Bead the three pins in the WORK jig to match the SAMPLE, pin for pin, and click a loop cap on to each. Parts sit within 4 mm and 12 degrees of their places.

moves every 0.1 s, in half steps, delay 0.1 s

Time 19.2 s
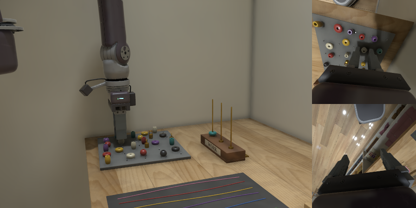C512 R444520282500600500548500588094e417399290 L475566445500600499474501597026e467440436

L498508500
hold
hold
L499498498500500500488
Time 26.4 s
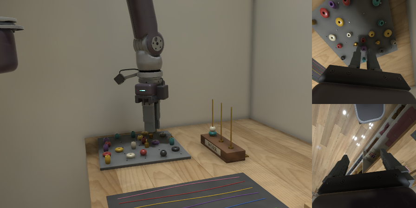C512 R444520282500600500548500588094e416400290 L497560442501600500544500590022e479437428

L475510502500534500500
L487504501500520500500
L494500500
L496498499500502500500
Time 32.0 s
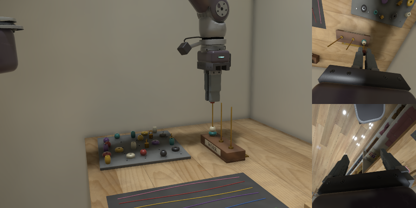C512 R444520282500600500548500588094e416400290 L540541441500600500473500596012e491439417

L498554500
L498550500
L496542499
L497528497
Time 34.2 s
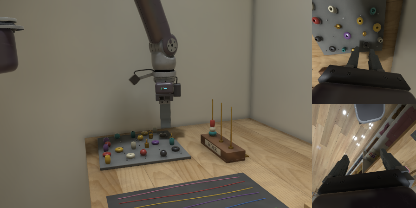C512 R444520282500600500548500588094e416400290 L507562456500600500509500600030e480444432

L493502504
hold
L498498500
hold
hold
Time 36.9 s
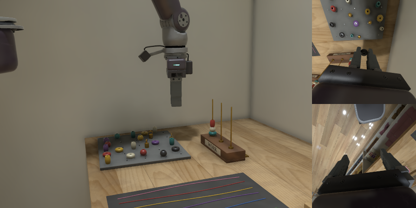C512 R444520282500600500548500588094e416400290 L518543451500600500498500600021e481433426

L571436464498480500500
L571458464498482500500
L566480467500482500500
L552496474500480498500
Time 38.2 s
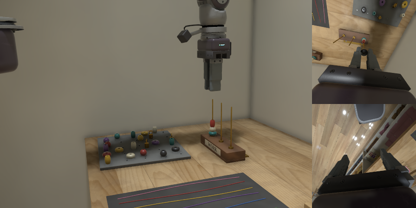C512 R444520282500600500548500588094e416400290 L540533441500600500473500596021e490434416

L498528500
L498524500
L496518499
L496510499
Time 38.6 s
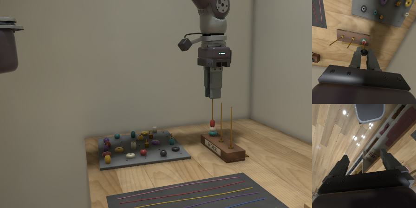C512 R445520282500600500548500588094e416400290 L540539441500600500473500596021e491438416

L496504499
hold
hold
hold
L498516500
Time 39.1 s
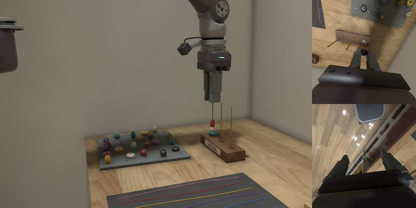C512 R444520282500600500548500588094e416400290 L540540441500600500473500596021e491439417

L498536500
L498546500
L498544500
L496534499
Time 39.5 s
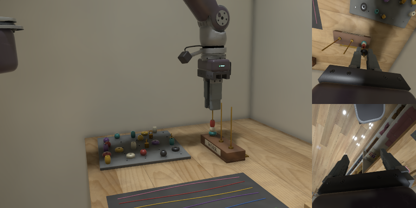C512 R444520282500600500548500588094e416400290 L540547441500600500473500596021e493444417

L496522499500500500510
L496510499500500500508
hold
hold
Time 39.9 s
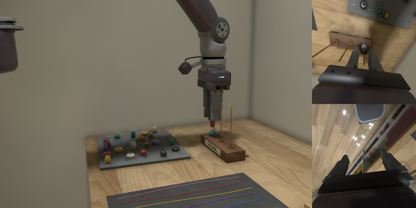C512 R444520282500600500548500588094e416400290 L540553441500600500473500596029e494449418

hold
hold
L477490494
L451486490
L423486495
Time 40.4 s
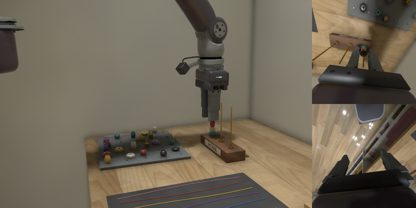C512 R445520282499600500548500588094e416400290 L537552440500600500473500596029e493447418

L402494502500500500497
L395508517
L396520528
L397528532
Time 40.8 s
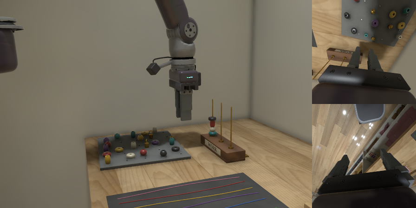C512 R444520282500600500548500588094e416400290 L517553442500600500473500596026e486437421

L399528532
L408528530500500500500
Re498500500 L421526526e474508545
L439522520
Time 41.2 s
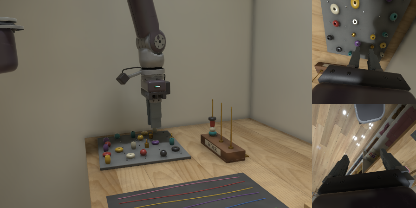C512 R444520282500600500548500588094e416400290 L498559448501600500473500596026e478437429

L459516515
L478510507
hold
hold
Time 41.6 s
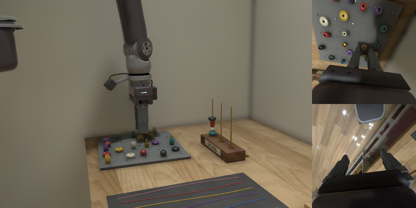C512 R444520282500600500548500588094e416400290 L490563451500600500473500596026e474439435

hold
L498498500
hold
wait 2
L498516500
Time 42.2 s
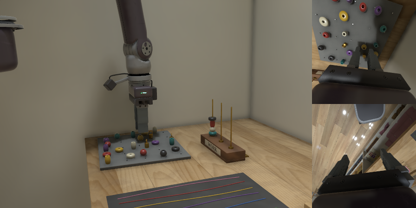C512 R444520282500600500548500588094e416400290 L490563451500600500473500596026e474439435

L498534500
L498534500
L500520500
L499508498
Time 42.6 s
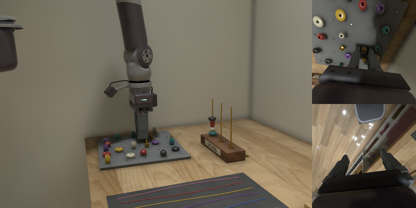C512 R444520282500600500548500588094e416400290 L490568451500600500473500596026e475444436

hold
hold
L500498500500500500488
hold
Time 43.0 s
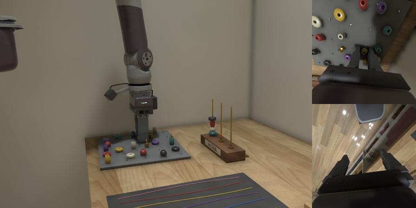C512 R444520282500600500548500588094e416400290 L490569451500600500473500596026e476445436

hold
hold
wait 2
L498480500
L502462499
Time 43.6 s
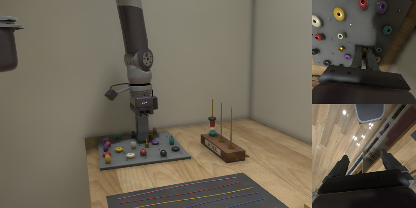C512 R444520282500600500548500588094e416400290 L490569451500600500473500596017e476445436

L513440497
L527426492
L546424489
L565430485
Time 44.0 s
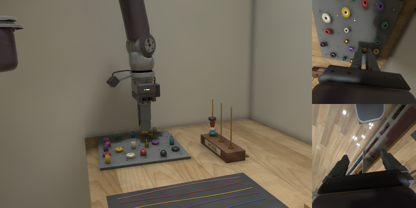C512 R444520282500600500548500588094e416400290 L493558450500600500473500596017e475436433

L576436484
L581442483
L581446481
L583446482
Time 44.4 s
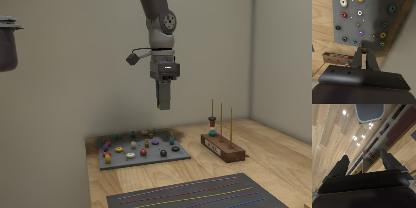C512 R444520282500600500548500588094e416400290 L509545447500600500473500596017e479428425

L587448483
L587456483
L582472484
L574488485
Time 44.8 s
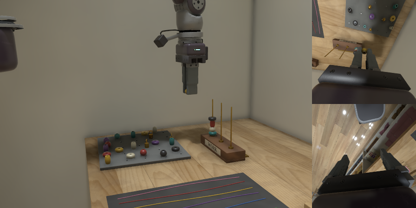C512 R444520282500600500548500588094e416400290 L527534444499600500473500596017e485428419

L557500487
L537504491
L516504496
L502502499
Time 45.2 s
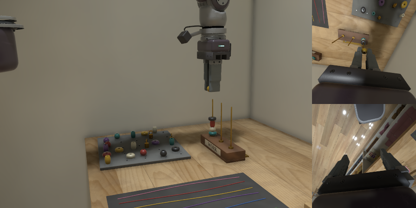C512 R445520282500600500548500588094e416400290 L540534441499600500473500596017e491435416

hold
L498498500
hold
hold
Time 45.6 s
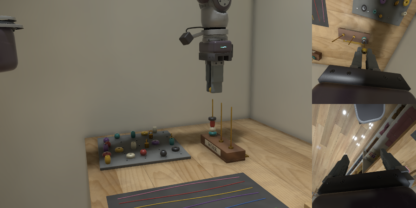C512 R444520282500600500548500588094e416400290 L541534441500600500473500596017e491436416

hold
L496506499
L496516499
L498520500
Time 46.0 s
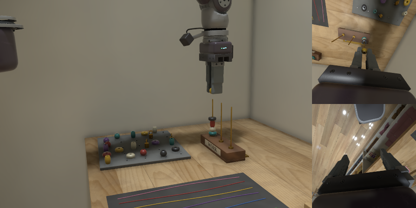C512 R444520282500600500548500588094e416400290 L541535441500600500473500596017e491436416

L498516500
L498514500
L496510499
L498504500
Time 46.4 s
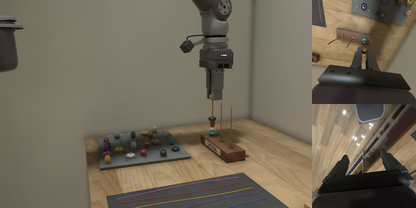C512 R445520282500600500548500588094e416400290 L541540441500600500473500596017e492439417

hold
L498498500
hold
L496500499
L496512499
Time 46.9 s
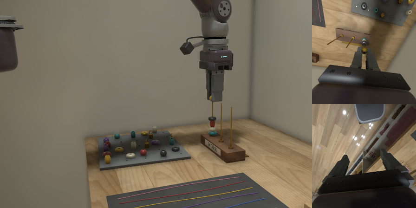C512 R444520282500600500548500588094e416400290 L541540441500600500473500596017e492440417

L496528499
L498536500
L498536500
L498528500
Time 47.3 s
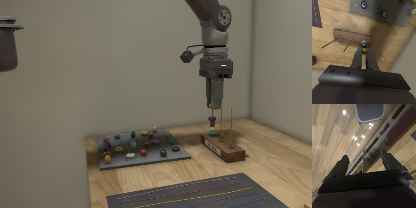C512 R444520282500600500548500588094e416400290 L541546441500600500473500596017e493444418

L497518497500500500510
L497508497500500500508
hold
hold
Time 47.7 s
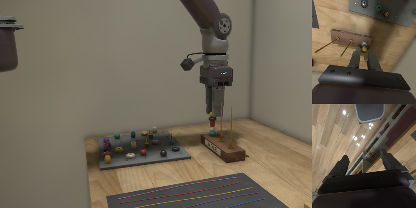C512 R444520282500600500548500588094e416400290 L541550441500600500473500596025e494448418

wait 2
L483480496
L467464494
L444450492
L425452496500500500497
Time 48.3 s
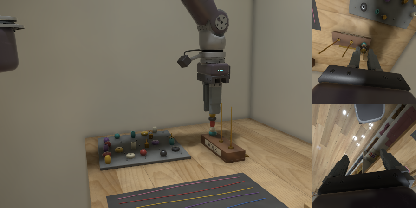C512 R445520282499600500548500588094e416400290 L538547440500600500473500596025e492442418

L414476507
L410508523
L410530531
L413538534
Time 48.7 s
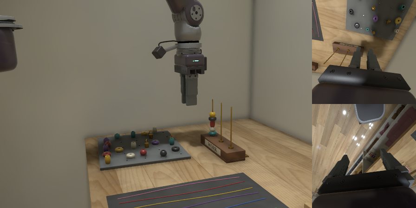C512 R444520282500600500548500588094e416400290 L522543442501600500473500596022e485431420

L413540534
L414540532
L414540532
L416540532
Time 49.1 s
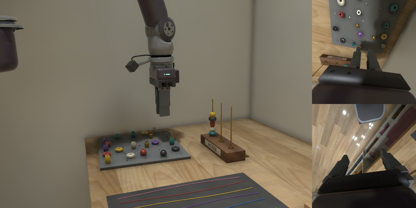C512 R445520282500600500548500588094e416400290 L504552449500600500473500596022e478433428

L422538532
L432532526
L448524520
L462516513
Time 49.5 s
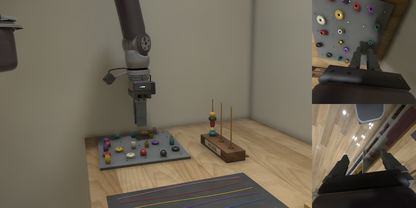C512 R444520282500600500548500588094e416400290 L488560456500600500473500596022e471437437

L480508507
hold
L498498500
hold
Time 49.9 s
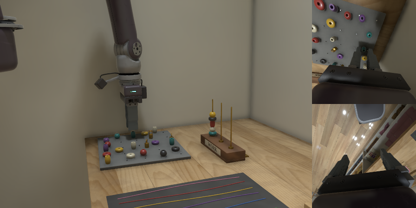C512 R444520282500600500548500588094e416400290 L483563458500600500473500596022e468439440

hold
L500514500
L500528500
L500528500
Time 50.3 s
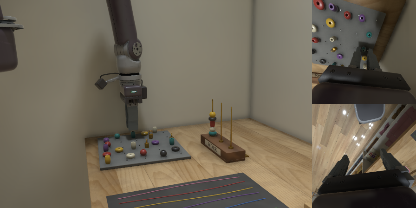C512 R444520282500600500548500588094e416400290 L483564458500600500473500596022e469440440

L500518500
L499508498
hold
hold
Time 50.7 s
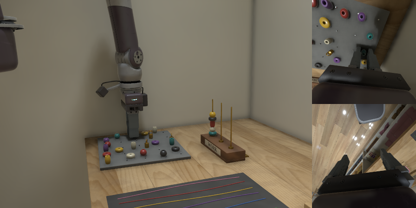C512 R444520282500600500548500588094e416400290 L483568458500600500473500596022e469445441

L498498500500500498478
hold
L498498500500500500500
hold
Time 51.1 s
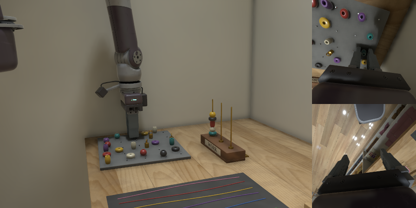C512 R444520282500600500548500588094e416400290 L483568458500600500473500596022e469445441

hold
hold
hold
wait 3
L500480498
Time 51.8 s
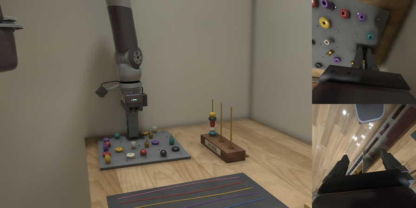C512 R444520282500600500548500588094e416400290 L483568458500600500473500596012e469445441

L505458497
L518436494
L534424488
L556426481
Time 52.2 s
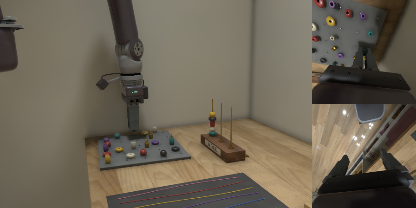C512 R444520282500600500548500588094e416400290 L485561457500600501473500596012e469438438

L577434474
L588442470
L592446470
L594446470
